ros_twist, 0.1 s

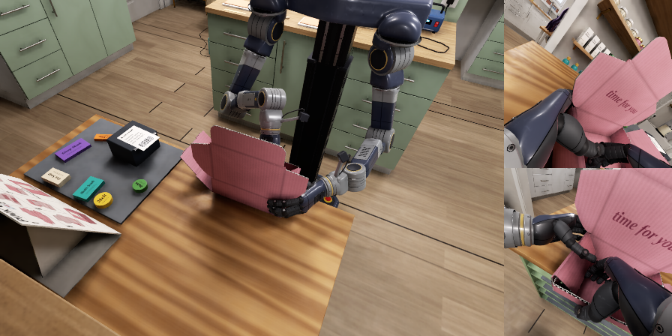R 447 14 896, -8 25 -96, 99 9 -6, 58, tips 15 10 125, 21 83 125, 4 84 125, -12 84 122, -27 86 109. L 541 48 938, 14 -98 -16, -99 -14 -1, 82, tips 16 1 124, 21 -95 125, 4 -97 125, -13 -97 121, -27 -96 107. Base. Camera 1065 196 1609, -62 -27 -73, -44 90 4

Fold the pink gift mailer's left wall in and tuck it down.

right_twist: {linear: {x: -0.003, y: -0.009, z: -0.058}, angular: {x: -0.10, y: 0.30, z: 0.02}}
right_gripper: {position: 0.057}
right_thumb: {thumb_x: 0.000, thumb_y: 0.000, thumb_z: 0.000}
right_index: {index_x: 0.000, index_y: 0.000, index_z: 0.000}
right_middle: {middle_x: 0.000, middle_y: 0.000, middle_z: 0.000}
right_ring: {ring_x: 0.000, ring_y: 0.000, ring_z: 0.000}
right_little: {little_x: 0.000, little_y: 0.000, little_z: 0.000}
left_twist: {linear: {x: 0.002, y: 0.009, z: 0.004}, angular: {x: 0.00, y: 0.00, z: 0.00}}
left_gripper: {position: 0.083}
left_thumb: {thumb_x: 0.000, thumb_y: 0.000, thumb_z: 0.000}
left_index: {index_x: 0.000, index_y: 0.000, index_z: 0.000}
left_middle: {middle_x: 0.000, middle_y: 0.000, middle_z: 0.000}
left_ring: {ring_x: 0.000, ring_y: 0.000, ring_z: 0.000}
left_little: {little_x: 0.000, little_y: 0.000, little_z: 0.000}
cmd_vel: {linear: {x: 0.000, y: 0.000}, angular: {z: 0.00}}
